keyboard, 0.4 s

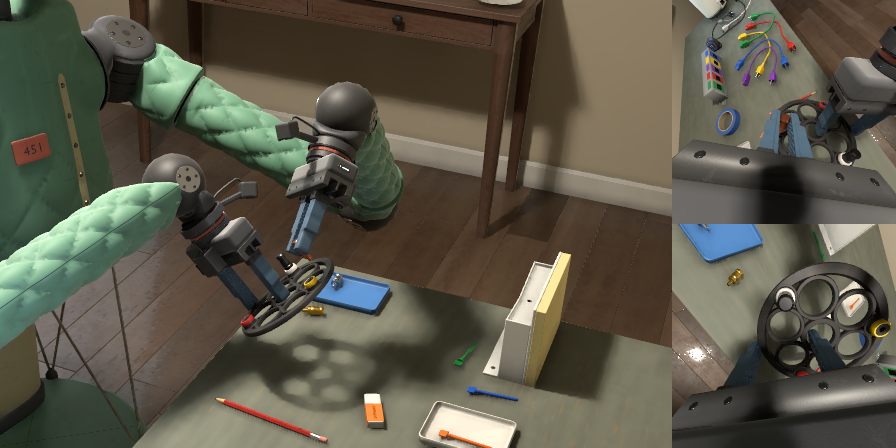R -66 809 1290, 62 77 -12, 60 -57 -56, 65. L -18 698 1249, -28 65 -71, -47 55 69, 12. Camera 902, 2 47 88, 100 -4 0

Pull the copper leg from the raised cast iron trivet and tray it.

R> x10 L> d6 r6 w10 x12
